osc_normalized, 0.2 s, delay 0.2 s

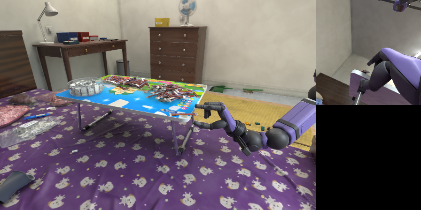R 397 -142 220, 88 -47 -1, 0 -1 100, 27, tips 15 16 122, 16 79 123, 6 36 87, -9 32 78, -18 32 70. Base. Camera 760 292 494, -40 -82 -40, -90 44 -1

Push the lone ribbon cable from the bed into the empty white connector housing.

[0.000, -0.002, 0.000, 0.000, 0.000, 0.000, 0.74, 0.000, 0.056, 0.000, 0.000, -0.056, 0.000, 0.000, 0.000, 0.000, 0.000, 0.000, 0.000, 0.000, 0.000, 0.000, 0.000, 0.000, 0.000]
